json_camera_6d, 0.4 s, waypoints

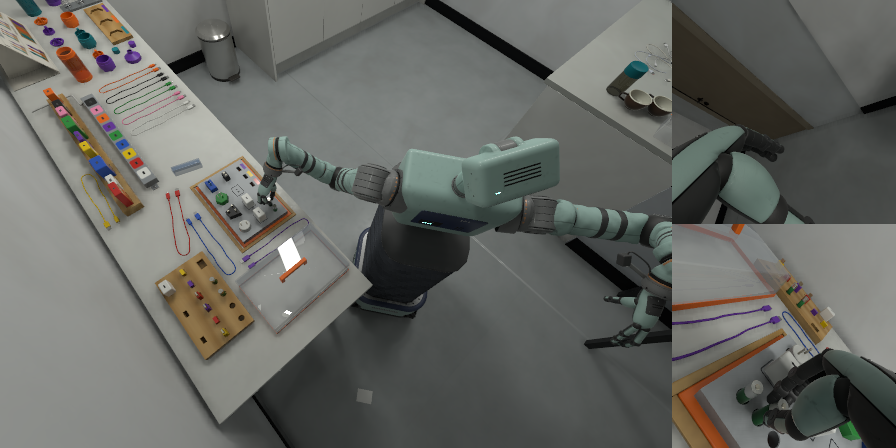R -237 -86 1094, -5 43 90, -62 69 -37, 6, tips 13 30 105, 20 47 105, 5 50 105. L 656 227 727, -6 44 90, 18 -88 44, 81, tips 13 10 103, 18 -89 104, 3 -90 105. Base. Camera 1019, 6 -44 -90
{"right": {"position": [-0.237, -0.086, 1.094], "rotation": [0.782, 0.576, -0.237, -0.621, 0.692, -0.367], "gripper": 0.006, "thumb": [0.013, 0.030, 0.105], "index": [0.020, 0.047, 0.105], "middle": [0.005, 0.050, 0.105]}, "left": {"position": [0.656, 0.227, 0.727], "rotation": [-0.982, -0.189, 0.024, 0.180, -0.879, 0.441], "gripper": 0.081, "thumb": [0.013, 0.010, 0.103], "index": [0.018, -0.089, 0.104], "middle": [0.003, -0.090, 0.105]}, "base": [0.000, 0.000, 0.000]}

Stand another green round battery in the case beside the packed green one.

{"right": {"position": [-0.237, -0.081, 1.104], "rotation": [0.782, 0.577, -0.236, -0.621, 0.692, -0.367], "gripper": 0.000, "thumb": [0.014, 0.041, 0.101], "index": [0.019, 0.042, 0.104], "middle": [0.005, 0.045, 0.103]}, "left": {"position": [0.655, 0.227, 0.727], "rotation": [-0.982, -0.189, 0.024, 0.180, -0.879, 0.441], "gripper": 0.081, "thumb": [0.013, 0.010, 0.103], "index": [0.018, -0.089, 0.104], "middle": [0.003, -0.090, 0.105]}, "base": [0.000, 0.000, 0.000]}
